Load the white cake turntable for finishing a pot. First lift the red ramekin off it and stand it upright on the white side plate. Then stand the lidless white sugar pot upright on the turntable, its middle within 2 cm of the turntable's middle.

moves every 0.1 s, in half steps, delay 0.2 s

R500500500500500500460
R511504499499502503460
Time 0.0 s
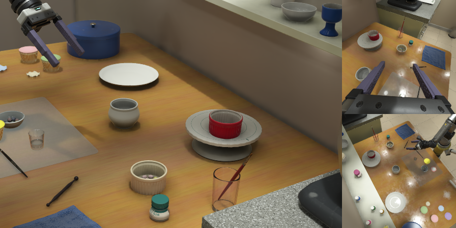C526 R448620569565566461447502415080e370531554

R528508497499504507467
R551516495500504513500
R572524493501504520500
R588528492502502521500
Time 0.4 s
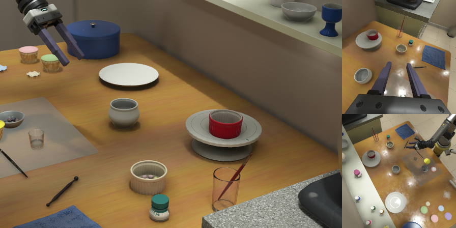C526 R455622569560569460445498416039e375532556

R593528494504498521500
R596528494507494519500
R597528496508490516500
R597528496509488513500
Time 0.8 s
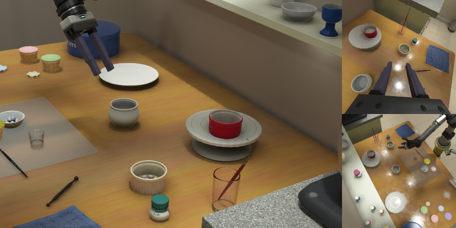C526 R472627567549578461446492416039e388536560

R599528497511484508500
R599526497512480505500
R599526497511478504500
R602526498509476500500
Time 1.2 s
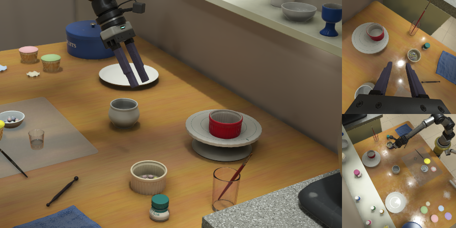C526 R496634567545586474457495410039e408547559

R602526498509474496500
R599528497507474492500
R599530497505472488500
R591534499504474487500
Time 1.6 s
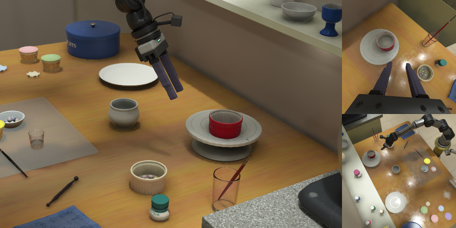C526 R516639566549586486472501404039e419556556

R578534499503480487500
R555532499501486493500
R534526501500494496500
R517518498
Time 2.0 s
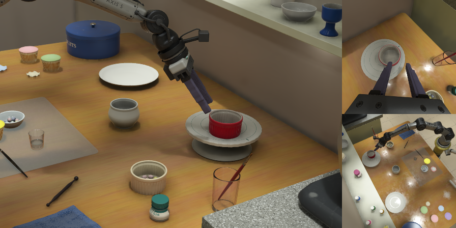C526 R536648566557582498489505401039e432573553

hold
R500500500
hold
hold
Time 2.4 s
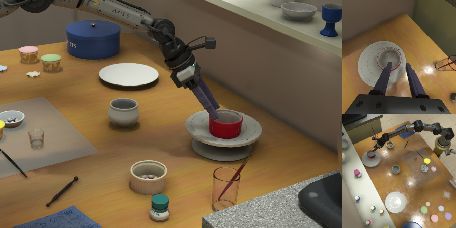C526 R538650565558582498490505401039e434576553

R506510499500502500500
R518526495501504502500
R526540494501504502500
R533546495500506500500
R530544496500506500500
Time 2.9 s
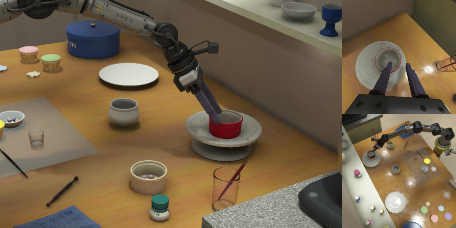C526 R541655565557582497488505401039e437582553

R521532498500504500500
R513516498
R504506500500502500500
hold
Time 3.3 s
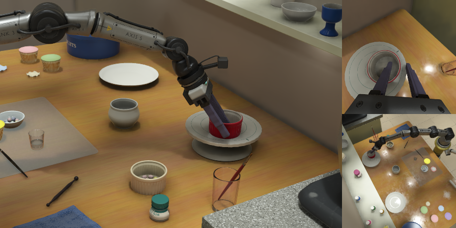C526 R546662564556582495484505401039e441594553

R500500500
hold
hold
R500500500500500500461
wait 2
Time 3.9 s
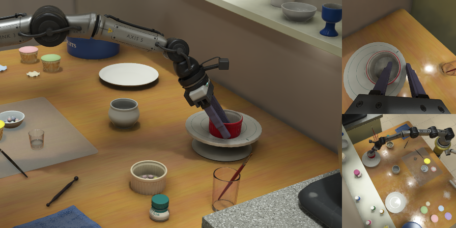C526 R546662564557582495484505401039e441595553

hold
hold
hold
hold
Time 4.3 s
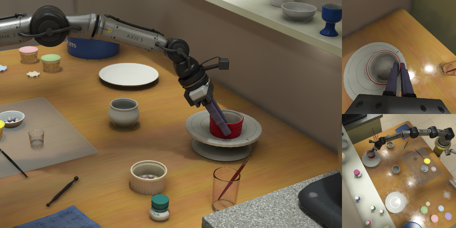C526 R546662564557582495484505401008e441595553

hold
R496480502
R490458507
R480438532499494498500
R467440559500488500500
R456458582500484500500
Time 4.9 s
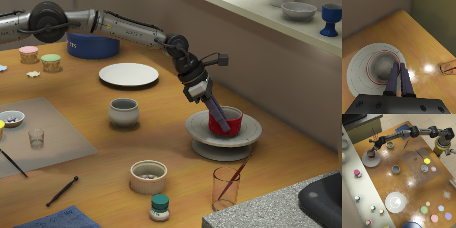C526 R545656565556582495484505401008e438587555

R449484595500480500500
R447498600502478499500
R448500602503478501500
R448502602501478502500
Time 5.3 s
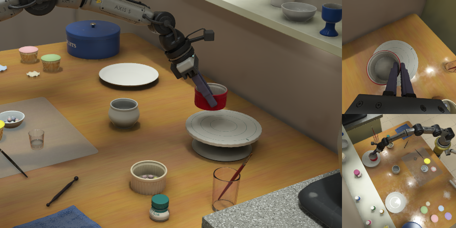C526 R535649584557582502498504400008e431576562

R448504602500478500500
R448504602500480500500
R447502600500482500500
R449504599503482501500
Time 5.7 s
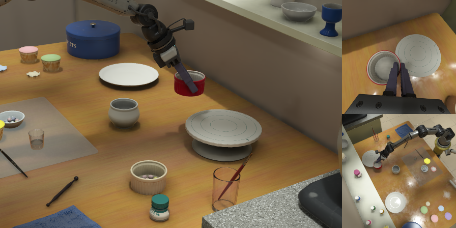C526 R523650606556582512514505401008e425573571

R449504599503480501500
R447502600500482500500
R448502602500484500500
R448504602502484499500
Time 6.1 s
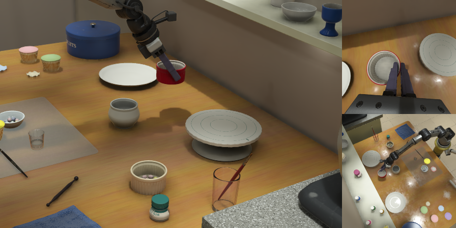C526 R511651628553582520528505404008e420573581

R447504600502484499500
R447502600501486502500
R449502599501486502500
R448508598500486500500
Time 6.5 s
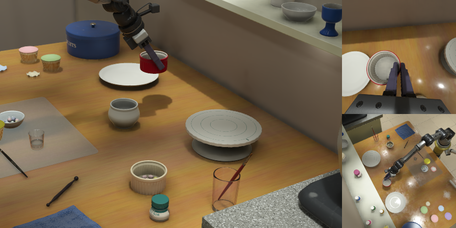C526 R500652651551582526539505408008e415577591

R450514597502488499500
R451530594502490499500
R455544585502490499500
R467562564500492500500
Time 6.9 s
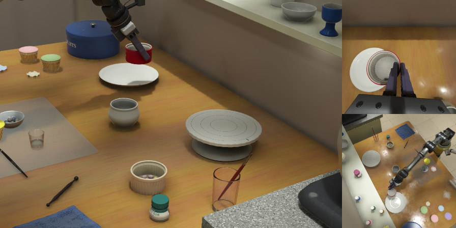C526 R489655672548582531547505412008e410587602

R480568541501494502500
R490560521
R497538508502498499500
R499516503
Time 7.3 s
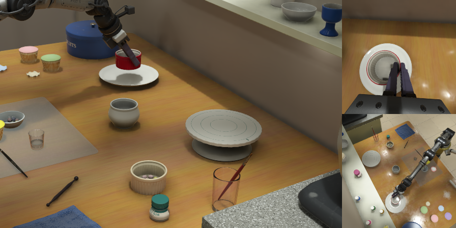C526 R482667684546583532552505415008e409600607

hold
R500500500
hold
hold
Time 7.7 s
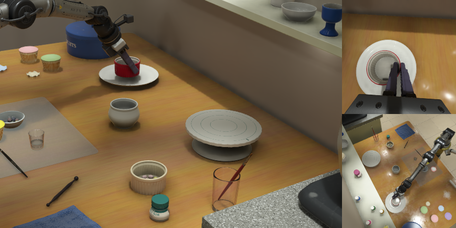C526 R482672685546582533552505415008e409604608

R500508500
R500516500
R500520500
R500514500
R500512500
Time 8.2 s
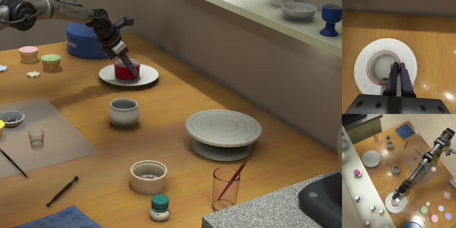C526 R482675685546582533552505415008e409606608

R500508500
R500504500
hold
hold
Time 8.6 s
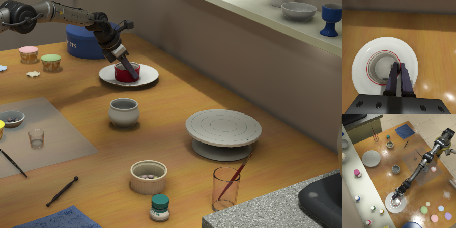C526 R482677685546582534552506415008e409607608

R499504498498500501531
hold
R500502500
hold
hold
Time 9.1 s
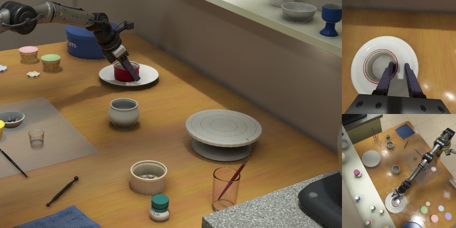C526 R482677685546583533552505415039e409608608

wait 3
R490484494500498500500
R480466488501496502500
R468444476503494501500
R461434462503494501500
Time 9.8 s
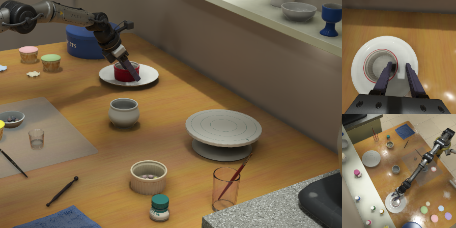C526 R480674684545582534553505416039e408600607

R461432444504494503500
R466450423504496504500
R478468408505500502500
R485484400505504502500
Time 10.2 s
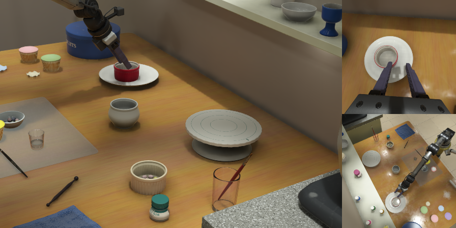C526 R472661674543582538557509418039e404573598

R490492395504506503500
R491492397504506500500
R493494396504508498500
R493494396504510498500
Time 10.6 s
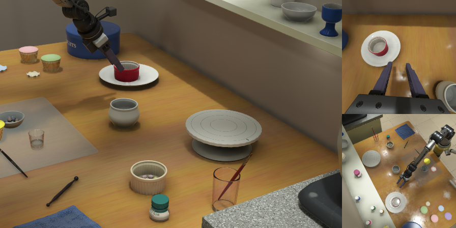C526 R470657655543581541555512417039e403562588

R493496396504512498500
R495498397503512496500e488476445
R500504406503512496500e489488452
R503512420501512497500
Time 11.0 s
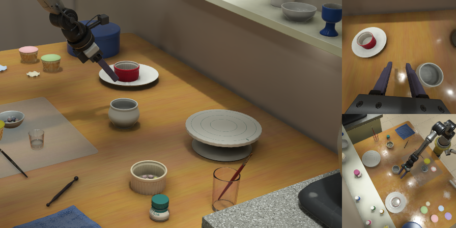C526 R468656629548578540548514413039e400551573

R504520446500508500500
R506520472500504500500
R504514491
hold
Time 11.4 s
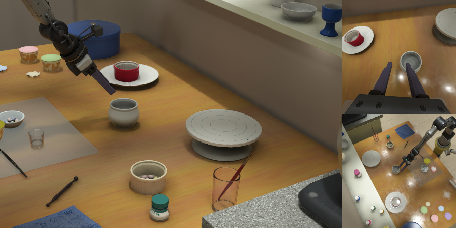C526 R468658615552577537542515411039e400551568

R500500500
hold
R501502502
R511516508
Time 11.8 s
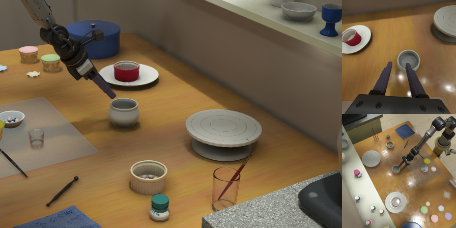C526 R468660614552577537542515410039e401552568

R521532516
R529542521
R531546522
R525536519
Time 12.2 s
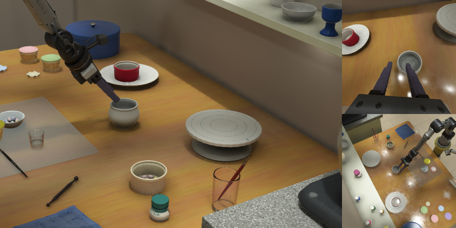C526 R472665616552577537542515410039e404555570

R517524512
R509512504
R503504501
hold
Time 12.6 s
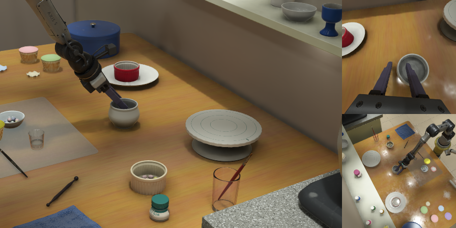C526 R476672620552577537542515410039e409563574

hold
R500500500500500500462
hold
hold
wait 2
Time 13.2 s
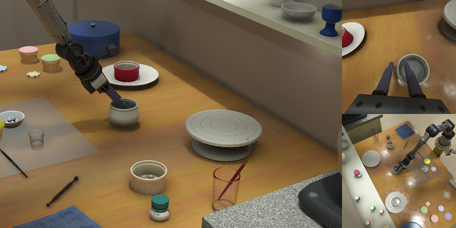C526 R477672620552577537542515410017e410564574

hold
hold
hold
R500480500
R500456500
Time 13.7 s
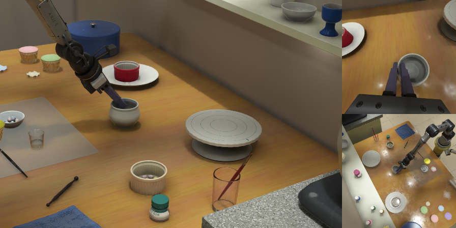C526 R477672620552577537542515410008e410564574

R504426500500502500500
R507412496500504500500
R517424494499504498500
R526446489499506498500
